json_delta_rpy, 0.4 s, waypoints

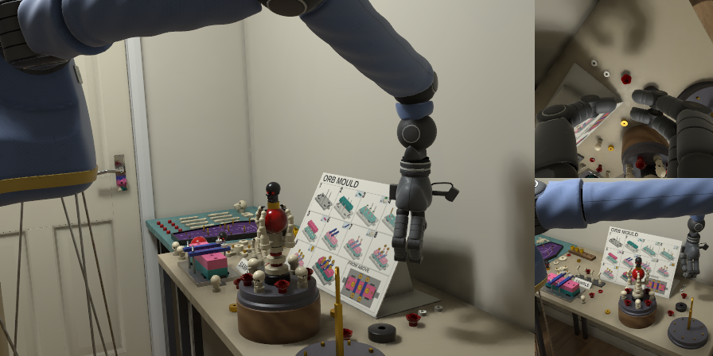R 749 -493 147, -1 6 -100, -73 -68 -3, 21, tips 0 -23 158, 15 21 160, -15 21 160. Base. Camera 52 -1442 505, 37 92 -15, 92 -38 -5

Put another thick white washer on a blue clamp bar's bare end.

{"arm": {"position": {"x": 66.5, "y": -5.4, "z": -59.3}, "rotation": {"roll": -0.5, "pitch": -0.2, "yaw": -2.8}, "thumb": {"thumb_x": 0.0, "thumb_y": 0.5, "thumb_z": 0.7}, "index": {"index_x": 0.0, "index_y": -0.1, "index_z": 0.2}, "middle": {"middle_x": 0.0, "middle_y": 0.3, "middle_z": 0.1}}, "base": {"forward": 0.0, "left": -0.1, "turn_left": 0.0}}
